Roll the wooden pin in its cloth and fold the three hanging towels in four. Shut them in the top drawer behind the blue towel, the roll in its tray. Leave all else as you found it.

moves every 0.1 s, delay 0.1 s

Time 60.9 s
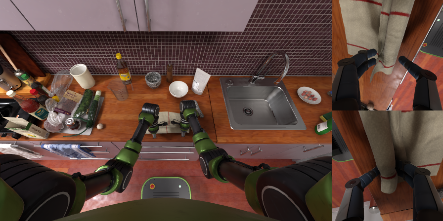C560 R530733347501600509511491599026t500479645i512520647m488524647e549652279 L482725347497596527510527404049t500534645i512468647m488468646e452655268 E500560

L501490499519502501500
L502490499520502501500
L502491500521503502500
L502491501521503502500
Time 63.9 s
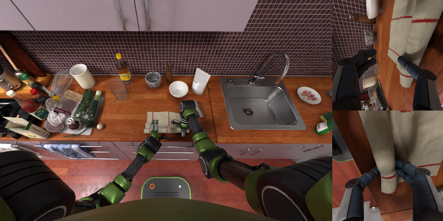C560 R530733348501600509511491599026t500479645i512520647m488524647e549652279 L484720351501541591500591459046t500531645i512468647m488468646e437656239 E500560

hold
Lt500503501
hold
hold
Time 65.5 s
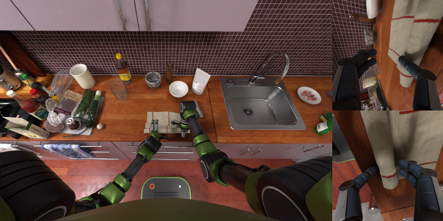C560 R530731347501599513511487598048t500467645i512532647m488532647e550653275 L484720351501541591500591459048t500533645i512468647m488468646e437656238 E500560

R500482496512499499500
R500483497512499499500 Lt500502501
R500485498514499499500
R500487499516499499500
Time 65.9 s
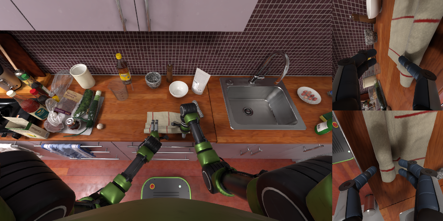C560 R530725347503596526510473596048t500467645i512532647m488532647e551655266 L484720351501541591500591459048t500533646i512468647m488468646e437656239 E500560

R501489499519499499500
R500490500520498499500
R500491500521498498500
R500491501522498498500
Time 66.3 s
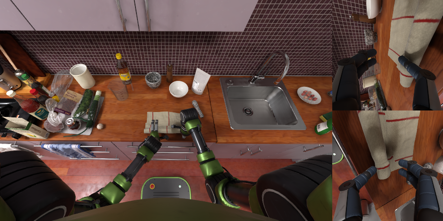C560 R530721347503588548507452587048t500467645i512532647m488532647e554657252 L484720351501541591500591459048t500533646i512468647m488468646e437656239 E500560

R500492501522498499500 Lt500503500
R500492502522498499500
R500495502522498499500
R500497502522497499500
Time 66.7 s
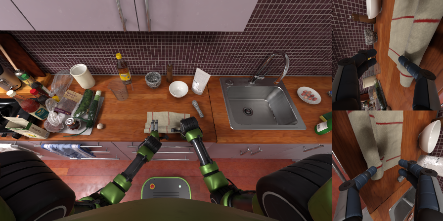C560 R531718349504575566505434575048t500467645i512532647m488532647e557657244 L484720351501541591500591459048t500533646i512468647m488468646e437656239 E500560

R499500502522497499500 Lt500502499
R499501502522497500500
R499503502522498500500
R499504502521498500500
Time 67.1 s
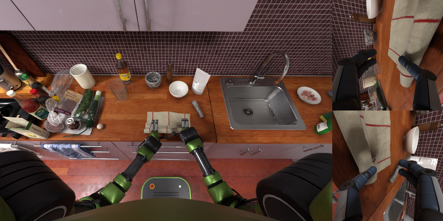C560 R530717350502556583502417556048t500467645i512532647m488532647e561656235 L484720351501541591500591459048t500533645i512468647m488468646e437656239 E500560

R499503501515498500500 Lt500502501
R499501500508499500500
hold
hold
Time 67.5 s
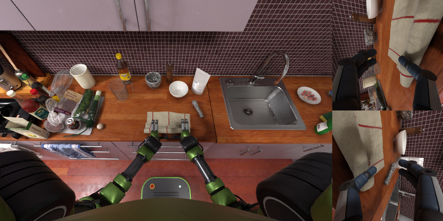C560 R530718351501539592500408539048t500467645i512532647m488532647e563655232 L484720351501541591500591459048t500533645i512468647m488468646e437656239 E500560

hold
R500500499
R500501499
R500502499
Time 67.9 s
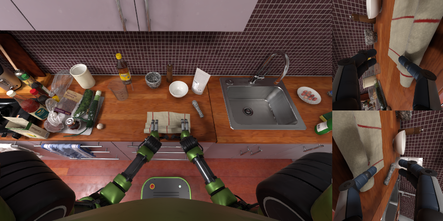C560 R530718351501539592501408539048t500467645i512532647m488532647e563655231 L484720351501541591500591459048t500533645i512468647m488468646e437656239 E500560

R500503499
R500503499
R500503499
R500503499
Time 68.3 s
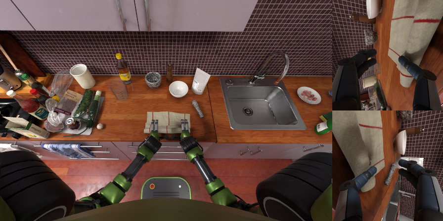C560 R530719351501539592501408539048t500467645i512532647m488532647e563655232 L484720351501541591500591459048t500533645i512468647m488468646e437656239 E500560

R500503499
R499503499
R499503499
R500499499
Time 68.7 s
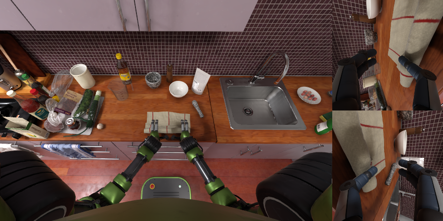C560 R530720351501539592501408539046t500469645i512532647m488532647e563655232 L484720351501541591500591459048t500533645i512468647m488468646e437656239 E500560

hold
Rt500496501
Lt500501501
hold
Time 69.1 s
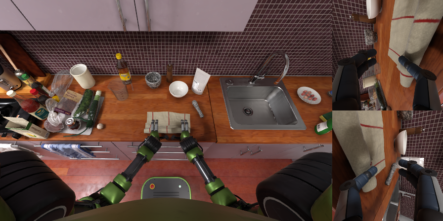C560 R530720351501539592501408539047t500468645i512532647m488532647e563655232 L484720351501541591500591459048t500533645i512468647m488468646e437656239 E500560

Rt500497500
Lt500502500
R500500500
R500501502 L500500502
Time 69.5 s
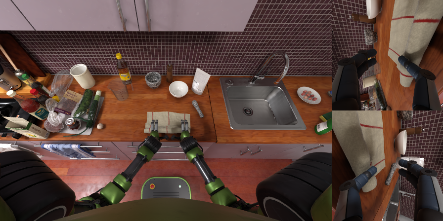C560 R530720351501539592501408539047t500467645i512532647m488532647e563655232 L484720351501541591500591459048t500533646i512468647m488468646e437656239 E500560

R500501505 L500501505
R500500508 L500501508
R500500511t500496501 L500501511t500502500
R500501513 L500501513
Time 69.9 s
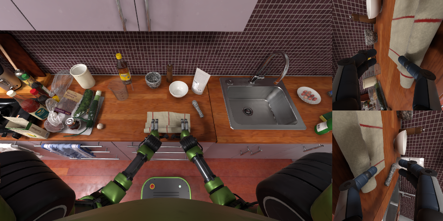C560 R530720353501539592500408539047t500467645i512532647m488532647e562655233 L484720353501541591500591459048t500533646i512468647m488468646e438656240 E500560

R500501513 L500501513
R500501513 L500501513t500503500
R500501513 L500501513
R500501514500500500500 L500501513
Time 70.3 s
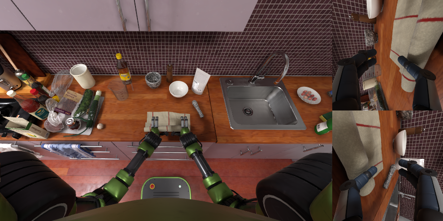C560 R530720358501539592500408539047t500468646i512532647m488532647e560656237 L484720358501541591500591459047t500532645i512468647m488468646e441657244 E500560

R500501514t500495500 L500501513t500504500
R500501514 L500502514t500505500
R500501513 L500502514
R500501512t500495500 L499502511t500506501
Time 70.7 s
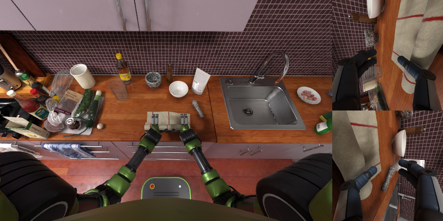C560 R530720362501539592500408539047t500468645i512532647m488532647e559656240 L484720362501541591500591459046t500531645i512468647m488468646e442657246 E500560

R500501509 L500501508t500507501
hold
L500502502t500507501
Rt500495501
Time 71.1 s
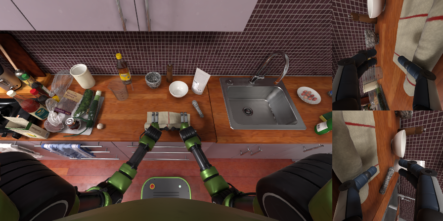C560 R530719365501540592500408540048t500467645i512532647m488532647e558657243 L484719365501541591500591459047t500532645i512468647m488468646e444657249 E500560

hold
R500502500 Lt500506500
hold
Rt500497500
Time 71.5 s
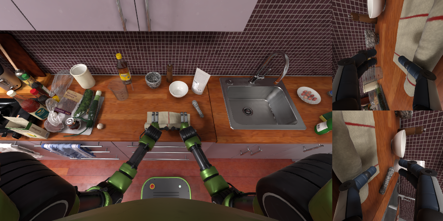C560 R530719365501540592500408540049t500466646i512532647m488532647e558657243 L484719365501541591500591459048t500533645i512468647m488468646e444657249 E500560

hold
R500501502 L499502501t500506501
R500501505 L499502503
R500501508 L500502507
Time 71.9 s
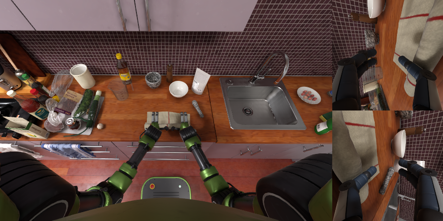C560 R530719365501540592500408540049t500466646i512532647m488532647e558657243 L484719366501541591500591459049t500534646i512468647m488468646e444657249 E500560

R500501511t500497500 L500502510
R500501512 L500502511
R500500513t500498500 L499501512t500505500
R500500513 L499501512
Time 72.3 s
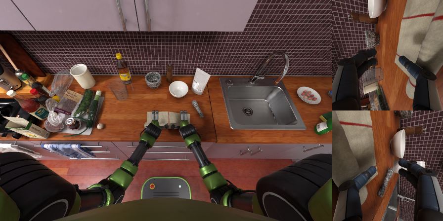C560 R530719369501540592500408540049t500466646i512532647m488532647e557657246 L484719369501541591500591459049t500534646i512468647m488468646e445657251 E500560

R500501513 L499501512t500504500
R500501512t500499500 L500501512t500503500
R500500512 L500501511
R500500512 L499501511t500502500
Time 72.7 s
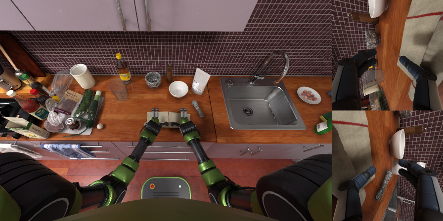C560 R530719373501540592500408540049t500465646i512532647m488532647e555657249 L484719373501541591500591459050t500535646i512468647m488468646e447657254 E500560

R500500512t500499500 L499501511t500501500
R500500511t500501500 L500501510
R500500509 L500501508
Lt500500499
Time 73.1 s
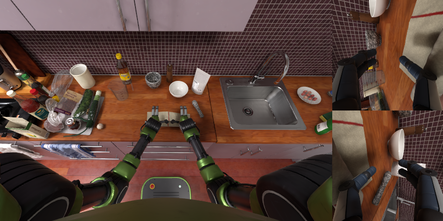C560 R530719377501540592500408540049t500466646i512532647m488532647e554657253 L484719377501541591500591459050t500535646i512468647m488468646e448657258 E500560

hold
Lt500500499
hold
hold
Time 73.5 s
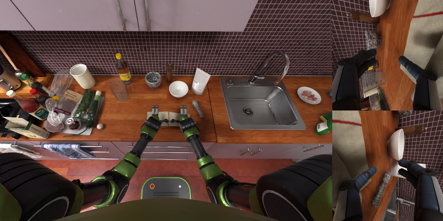C560 R530719377501540592500408540048t500466646i512532647m488532647e554657254 L484719378501541591500591459049t500534645i512468647m488468646e449656259 E500560

R500497499 L500498498t500501500
R500494497500500500500 L500495496502500500500
R500492492 L500493491t500501501
R500492487 L500492487t500500501
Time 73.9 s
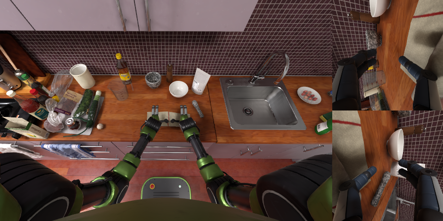C560 R530718376501540592500408540048t500466646i512532647m488532647e554657252 L484718376501540591500591460049t500534645i512468647m488468646e448657257 E500560

R500494482 L500494482
R500497479 L500496480t500499500
R500499479 L500498479
R500500479 L500500479
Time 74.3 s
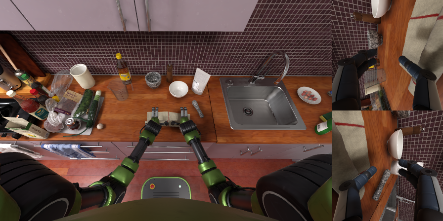C560 R530716371501540592500408540048t500466646i512532647m488532647e556657248 L484716372501540592500592460049t500534646i512468647m488468646e446657253 E500560

R500500480 L500500480
R500500480 L500501480
R500502485 L500502485
R500505490 L500505490
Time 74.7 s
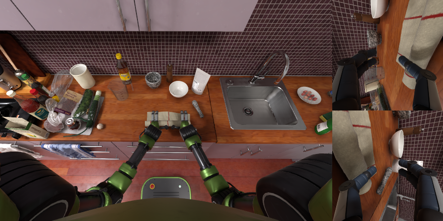C560 R530717365501540592500408540048t500466646i512532647m488532647e558657242 L484717365501540592500592460049t500534646i512468647m488468646e444657248 E500560

hold
L500503498
hold
R500500499
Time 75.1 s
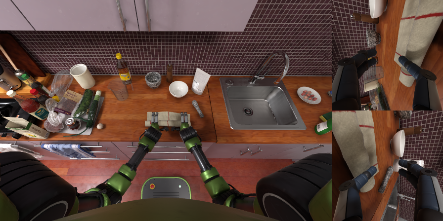C560 R530718364501540592500408540048t500466646i512532647m488532647e558657241 L484718364501540592500592460049t500534646i512468647m488468646e443657247 E500560

hold
hold
hold
R500501499 L500501499
R500502499 L500503499
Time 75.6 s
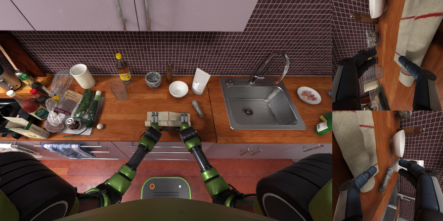C560 R530718363501539592500408539048t500466646i512532647m488532647e558657241 L484718364501540592500592460049t500534646i512468647m488468646e443657247 E500560

R500502499 L500504499
R500502499 L500504499
R500502498 L500504499
R500502501 L500504502500501501500
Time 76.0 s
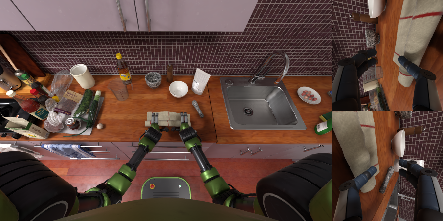C560 R530719363501539592500408539048t500466646i512532647m488532647e558657241 L484719364501540592500592460047t500532645i512468647m488468646e443657247 E500560

R500501507 L500502507
R500500512 L499500512
R500499515 L499500515500500500500t500504500
R500500516 L499501516t500505501
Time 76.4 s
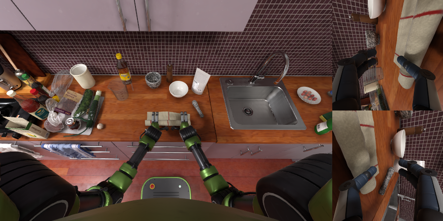C560 R530719366501539592500408539048t500467646i512532647m488532647e557657243 L484720367501540592499592460045t500530645i512468647m488468646e444657249 E500560

R500501516 L500501516
R500500516 L500501515t500506501
R500500515 L499501515
R500500516 L499501515
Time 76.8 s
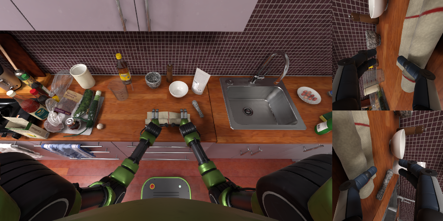C560 R530719372501540592500408540048t500467645i512532647m488532647e556657248 L484720372501540592499592460046t500531645i512468647m488468646e446657253 E500560

R500500516 L499502516t500507500
R500501516 L499502516
R500501516 L499502516t500508501
R500501516 L499502515t500508501
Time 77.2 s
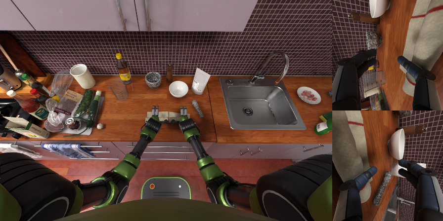C560 R530719377501540592500408540047t500468645i512532647m488532647e554657253 L484719378501540592499592460046t500531645i512468647m488468646e448657258 E500560

R500500516500500500500 L499502515t500508501
R500501516 L499502515
R500501516t500497501 L499502515
R500501516 L500502515
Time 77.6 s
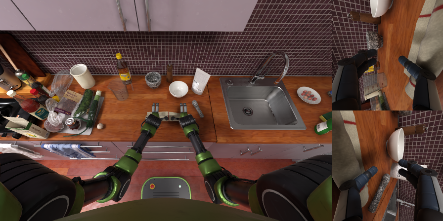C560 R530719383501540592501408540046t500468645i512532647m488532647e553656259 L484719384501540592499592460049t500534646i512468647m488468646e450656263 E500560

R500500516t500497500 L500501515
R500501514t500497500 L499501514
R500500512 L499501511
R500501508 L499502507t500503499
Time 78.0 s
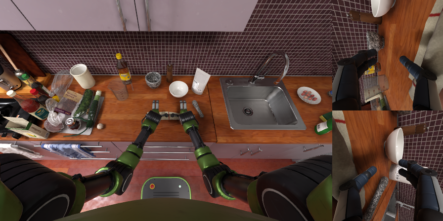C560 R530719388501541591501409541048t500467646i512532647m488532647e551656264 L484719389501540591499591460051t500536646i512468647m488468646e452655268 E500560

Lt500502499
Lt500501499
Rt500499499 Lt500501500
Lt500501500
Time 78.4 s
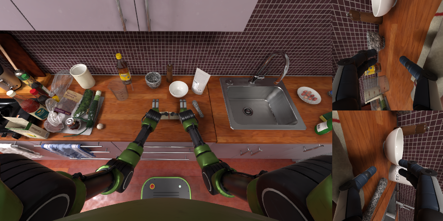C560 R530719390501541591501409541048t500466645i512532647m488532647e551655266 L484719390501540591499591460050t500535645i512468647m488468646e453655270 E500560

Lt500501500
R500501499 L500501499t500500499
R500498498 L500499498
R501495496 L500496496t500501500
R501493490502500500500t500499500 L499494490502499500500t500501500
R500493484 L499494483t500500501
R500494479t500501501 L500495478
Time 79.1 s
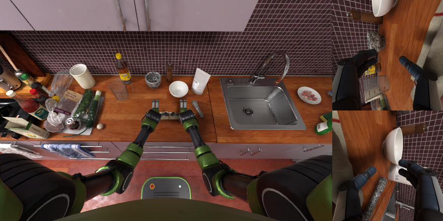C560 R530718388501540592501408540049t500465645i512532647m488532647e551656264 L484718389501540592499592460050t500535645i512468647m488468646e452655268 E500560

R500496476 L500497476t500499500
R500498476t500501500 L500498476t500499500
R500500477 L500500478t500499500
R500503483 L500503482
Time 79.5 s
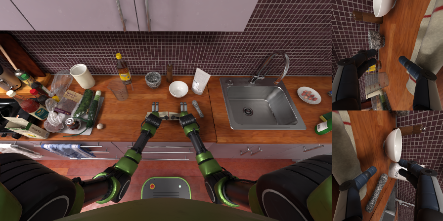C560 R530716382501539592501408539049t500466646i512532647m488532647e553657257 L484717382500539592499592461049t500534645i512468647m488468646e450656261 E500560

R500504488 L500504488
R500504494 L500504493
hold
hold
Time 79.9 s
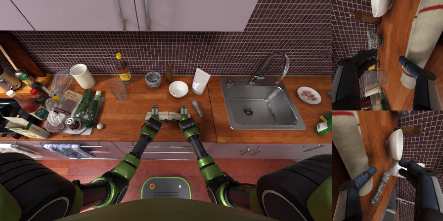C560 R530718377501539592501408539048t500467645i512532647m488532647e554657253 L484718377500539592499592461048t500533646i512468647m488468646e448657257 E500560

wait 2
L500500499
R499501499 L500501499
R499502499 L500503500500500499500
R499502499500500499500 L500504500499501499500
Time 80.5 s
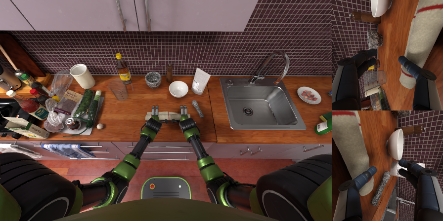C560 R530718377501539592501408539048t500467645i512532647m488532647e554657253 L484718377500539592499592461048t500533646i512468647m488468646e448657257 E500560

R499502500 L500504501
R499501502 L500504503
R500501506 L500502506
R500500511 L500501510t500503500
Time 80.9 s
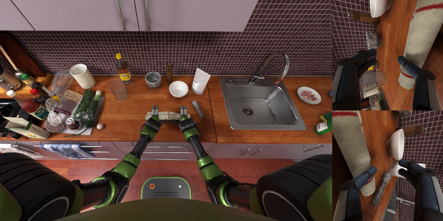C560 R530719377501539592500408539048t500467645i512532647m488532647e554657254 L484720378501540592500592460046t500531645i512468647m488468646e449656258 E500560

R500500514499500500500 L500501513t500504500
R500501515 L500501516t500505501
R500501516 L500502516t500506501
R500501516t500499501 L500502516
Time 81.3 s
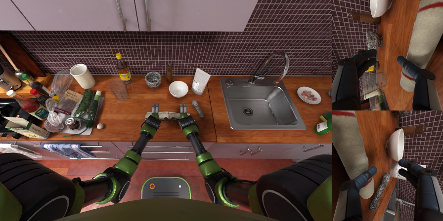C560 R530719382501540592500408540047t500468645i512532647m488532647e553656258 L484720382501540592500592460045t500530645i512468647m488468646e450656262 E500560

R500500516 L500502515t500507501
R501501516 L500502515
R501500516t500497501 L500502515t500507501
R500500516t500497500 L499502515t500507500
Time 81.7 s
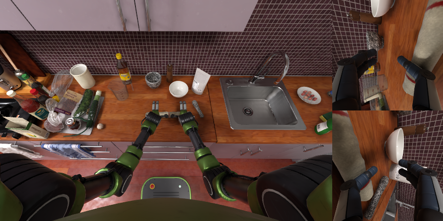C560 R530719387501540592500408540047t500468646i512532647m488532647e551656264 L485719388502540592500592460046t500531645i512468647m488468646e452655268 E500560

R500500516 L499502515t500507500
R500501516 L500502515t500507500
R500501516 L500502515
R500501516 L500502515
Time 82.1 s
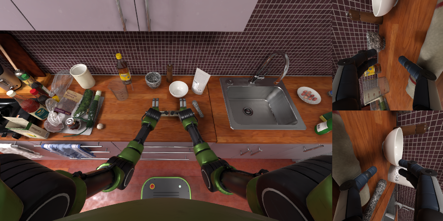C560 R530719393501540591500409540048t500467646i512532647m488532647e550655269 L484719393502540591500591460049t500534646i512468647m488468646e454654273 E500560

R500501516 L499502516
R500501516 L499502516t500504500
R500501515 L499503515t500503500
R501501512t500498500 L500502511t500502500
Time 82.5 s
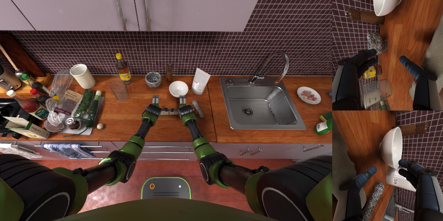C560 R530719398501541591500409541048t500467646i512532647m488532647e549653275 L485718399502541591500591459051t500536646i512468647m488468646e455652279 E500560

R501501508 L500502507
Lt500501500
R500501501
Lt500500499
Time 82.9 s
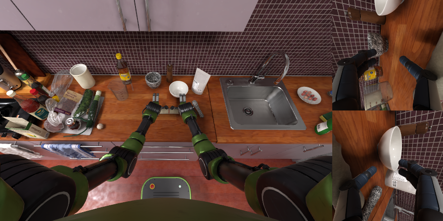C560 R530719401501541591500409541048t500467646i512532647m488532647e549652278 L485718402502541591500591459051t500536646i512468647m488468646e456651281 E500560

hold
Lt500500499
Rt500494499i500504500m500504500 Lt500505500i500496500m500496500
R500498498t500489499i500508500m500508500 L499500497
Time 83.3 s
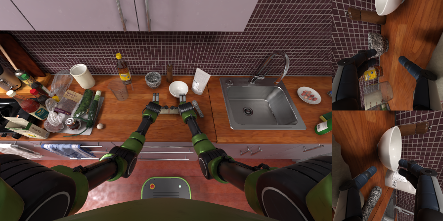C560 R530719402501541591500409541049t500466646i512532647m488532647e548652279 L485718402502541591500591459049t500533645i512468647m488467646e456651282 E500560

R500495497t500489499 L498496495t500506500i500497500
R500491494t500491500 L497492492501499500500t500505500
R498488492501499501500t500494500 L494487489501499499500
R496488491498499501500t500499500 L487485483500498493500t500501500
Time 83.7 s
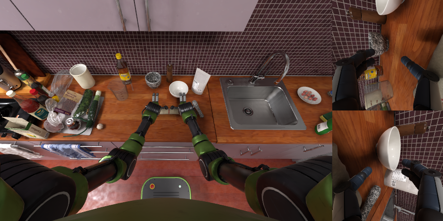C560 R530717400501541591500409541067t500455645i512539647m488539647e549652277 L484717400501541591500591459058t500540645i512464647m488464646e456651279 E500560

R493489491495500500500t500504500 L480486476498497486500t500498500
R491493490492500500500 L475487472497497481500t500497500
R489495490491500500500t500504501 L472488471497497479500
R489497491491500500500 L472489471497497479500
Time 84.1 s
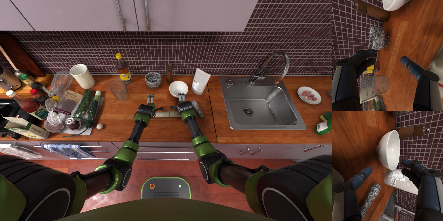C560 R527714397500548588500412548065t500458645i512540647m488539647e549653275 L476712392506543590518588457056t500538645i512464647m488464646e449655267 E500560

R489497491491500500500t500501500 L472489471497496479500
R490498490491500500500 L472489471497496479500
R490497490491500500500 L472489470497496479500
R490497490491500500500 L472490470497497479500
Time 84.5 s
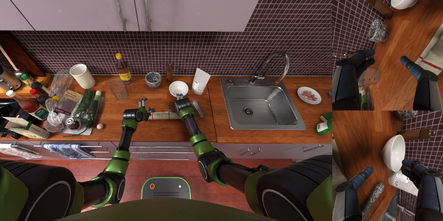C560 R524714395500556583500417556064t500459645i512540647m488539647e548652276 L468709384512545589539580454056t500538645i512464647m488464646e446656258 E500560

R489497490490500500500 L472490470497497479500
R489498490490500500500 L472489470497497479500
R489498491490500500500 L473489470497496479500
R489499492491500500500 L474490470497496479500
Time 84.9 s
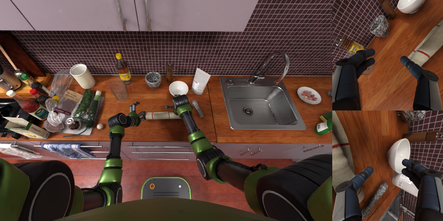C560 R521713392500564576501424564064t500459645i512540647m488539647e546652278 L458705374519545587559566453056t500538645i512464647m488464646e445657249 E500560

R489499492491500500500 L476491469497496480500
R489500492491500500500 L480492470497497480500
R488500492490500500500 L483492470497497479500
R488501493490500500500 L486493470497497479500
